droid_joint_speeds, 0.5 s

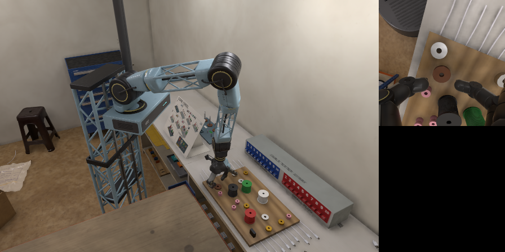R joints 5 69 17 121 -116 18 55, 505 93 57, -1 0 -100, 44 90 -1, 47, tips 0 -37 158, 30 124 157, 0 34 160, -30 123 158. Torso joints 795. Base. Camera 758 -1016 1156, -30 79 -53, 94 34 -2

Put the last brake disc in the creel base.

[0.00, 0.02, 0.00, -0.01, -0.01, 0.00, 0.00, 0.69, 0.000, 0.000, 0.000, 0.000, 0.000, 0.000, 0.000, 0.000, 0.000, 0.000, 0.000, 0.000, -0.003, 0.000, 0.000, 0.000]
